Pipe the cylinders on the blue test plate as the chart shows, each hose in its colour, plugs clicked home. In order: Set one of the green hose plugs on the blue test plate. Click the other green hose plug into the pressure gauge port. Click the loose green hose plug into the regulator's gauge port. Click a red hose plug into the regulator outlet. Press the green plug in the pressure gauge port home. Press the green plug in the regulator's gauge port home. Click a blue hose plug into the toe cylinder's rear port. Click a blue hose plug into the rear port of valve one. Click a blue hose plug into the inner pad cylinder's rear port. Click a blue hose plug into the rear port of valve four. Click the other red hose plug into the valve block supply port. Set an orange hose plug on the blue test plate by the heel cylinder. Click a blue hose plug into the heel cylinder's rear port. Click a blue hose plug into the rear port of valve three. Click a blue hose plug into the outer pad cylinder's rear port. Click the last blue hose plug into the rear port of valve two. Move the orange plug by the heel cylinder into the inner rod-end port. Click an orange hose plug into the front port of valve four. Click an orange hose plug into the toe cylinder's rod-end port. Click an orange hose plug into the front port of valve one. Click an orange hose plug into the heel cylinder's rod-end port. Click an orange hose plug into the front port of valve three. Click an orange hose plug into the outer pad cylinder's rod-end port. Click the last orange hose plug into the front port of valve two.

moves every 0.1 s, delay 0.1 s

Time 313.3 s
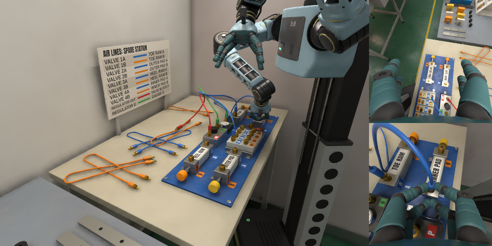C524 R591603500519575564596498473007t518491629i519513630m481504630r481495630e549524524 L544528426477577440406500535111t519566631i519434631m481434631r481566631e573459390

hold
hold
hold
hold
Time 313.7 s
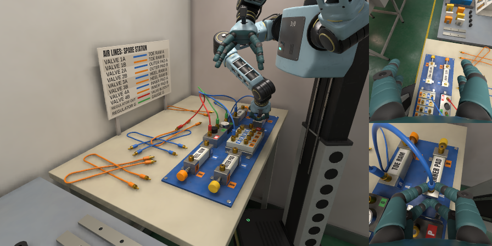C524 R591603500519575563596498473007t518491629i519513630m481504630r481495630e549524524 L544528426477577440406500535111t519566631i519434631m481434631r481566631e573459390

hold
Rt501524486i500463475m500466472r500534473
Rt500510496i500484493m500485492r500515492
R501500501t500499500i500501500m500501500r500499500
Rt499497500i500503500m500503500r500497500
Rt500495500i500504500m500505500r500495500
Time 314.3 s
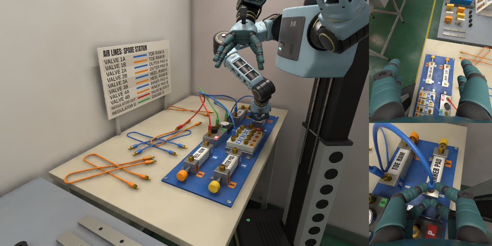C524 R591603500519575563596498473010t518489629i519516630m481506630r481493630e549524524 L544528426477577440406500535111t519566631i519434631m481434631r481566631e573459390

Rt500490501i500508500m500513500r500488500
Rt500490501i500509500m500513500
Rt500495502i500504501m500511501r500490501
Rt500498501i500499501
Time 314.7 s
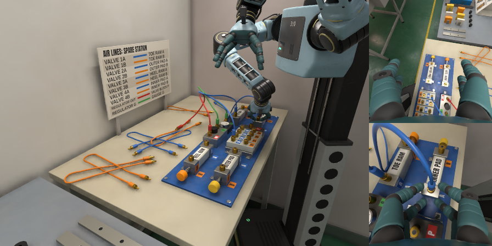C524 R591603501519575563596498473028t518479630i519523631m481517630r481483630e549524524 L544528426477577440406500535111t519566631i519434631m481434631r481566631e573459390

hold
Ri500498500
R501499499m500501500
R500497498
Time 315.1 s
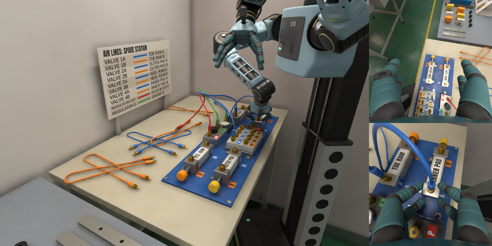C524 R591603501519575563596498473026t518479631i519521631m481520631r481479631e549524524 L544528426477577440406500535111t519566631i519434631m481434631r481566631e573459390

R498490494
R496480490
R492463491
R488448494
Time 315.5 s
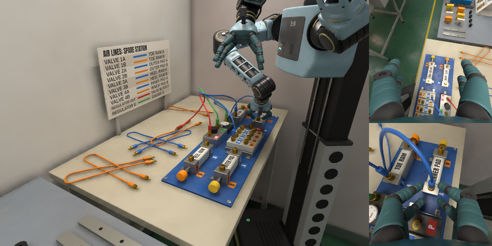C524 R590599498519575563596498473026t518479631i519521631m481521631r481479631e548523523 L544528426477577440406500535111t519566631i519434631m481434631r481566631e573459390

R485438502
R484433509501500501500e494451520 Le499500499
R484432514e497441522
R485432516e503433520
